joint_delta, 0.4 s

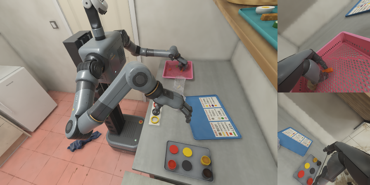R joints 11 66 17 129 67 -93 27, 500 -362 364, 1 0 -100, 100 8 1, 96, tips 17 -13 122, 29 106 123, 6 107 125, -18 107 121. L joints 3 44 -6 92 40 -53 6, 564 446 20, 0 0 -100, -100 3 0, 0, tips 16 -35 123, 24 -57 124, 6 -44 69, -13 -41 61. Torso joints 699. Base. Camera 503 -676 780, -27 67 -69, 96 25 -13

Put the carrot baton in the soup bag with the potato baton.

R499500501500500500499500t500500500 L493523524594495423552500t502494498i500507498m500500497r500499497
